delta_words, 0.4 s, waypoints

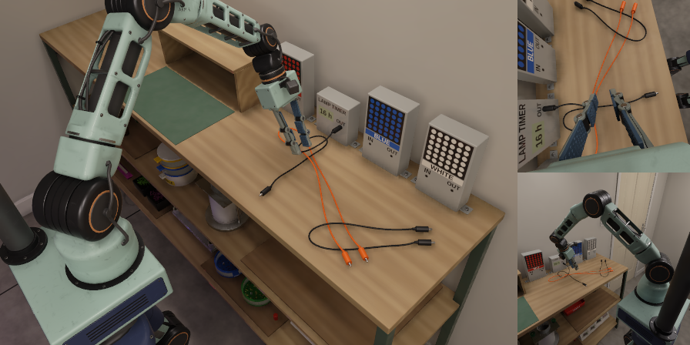R 43 777 925, 30 91 -28, -69 0 -72, 30. Base. Camera 876, -6 69 73, 100 8 0

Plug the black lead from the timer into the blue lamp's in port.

R left 26 down 4 near 23 cw 26 B500500500
